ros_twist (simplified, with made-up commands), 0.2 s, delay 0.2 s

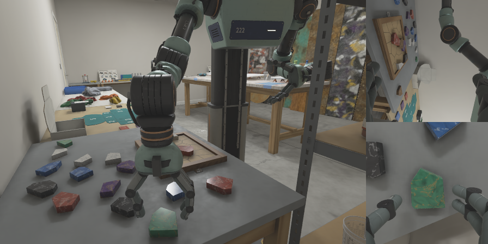R 545 -462 43, 0 1 -100, 22 98 1, 71, tips 0 -45 146, 12 44 147, -12 44 147. L 202 29 252, 0 -99 -15, -4 -15 99, 126, tips 0 75 145, 12 -74 147, -12 -74 147. Base. Camera 908 -503 328, -94 23 -27, 25 97 -3

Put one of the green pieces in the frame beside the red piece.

right_twist: {linear: {x: -0.002, y: 0.002, z: -0.072}, angular: {x: 0.00, y: 0.00, z: 0.00}}
right_gripper: {position: 0.062}
right_thumb: {thumb_x: 0.000, thumb_y: 0.026, thumb_z: 0.000}
right_index: {index_x: 0.000, index_y: -0.027, index_z: 0.000}
right_middle: {middle_x: 0.000, middle_y: -0.027, middle_z: 0.000}
left_twist: {linear: {x: 0.000, y: 0.000, z: 0.000}, angular: {x: 0.00, y: 0.00, z: 0.00}}
left_gripper: {position: 0.126}
left_thumb: {thumb_x: 0.000, thumb_y: 0.000, thumb_z: 0.000}
left_index: {index_x: 0.000, index_y: 0.000, index_z: 0.000}
left_middle: {middle_x: 0.000, middle_y: 0.000, middle_z: 0.000}
cmd_vel: {linear: {x: 0.000, y: 0.000}, angular: {z: 0.00}}
